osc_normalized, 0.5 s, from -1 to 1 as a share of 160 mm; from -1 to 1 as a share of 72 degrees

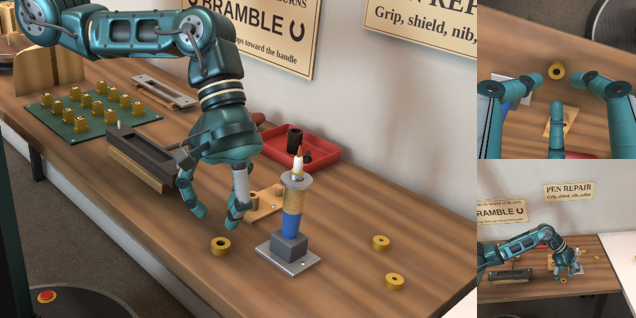R 469 -139 74, -1 0 -100, -66 75 1, 40, tips 0 -28 152, 24 14 153, -24 14 152. Base. Camera 622 -767 507, -18 86 -48, 97 23 5

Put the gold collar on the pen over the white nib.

[0.001, 0.000, -0.123, 0.000, 0.000, 0.000, 0.46, 0.000, 0.000, 0.000, 0.000, 0.000, 0.000, 0.000, 0.000, 0.000, 0.000, 0.000, 0.000]
